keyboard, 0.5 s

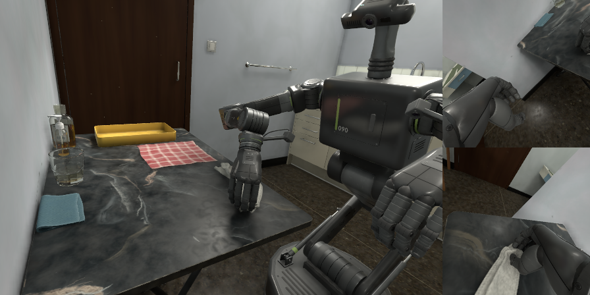R 101 338 549, 0 100 0, -14 0 -99, 14, tips 16 37 121, 21 65 124, 4 67 125, -12 65 122, -27 67 110. L 276 212 289, 0 100 0, 95 0 31, 32, tips 15 -23 124, 21 -70 125, 4 -70 125, -12 -71 122, -28 -73 110. Base. Camera 1103, 3 33 94, 100 -8 0

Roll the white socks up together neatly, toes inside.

R> d1 w3 x12 thumb 0 5 -1 index 0 -5 -1 middle 0 -4 -1 ring 0 -5 0 little 0 -5 0
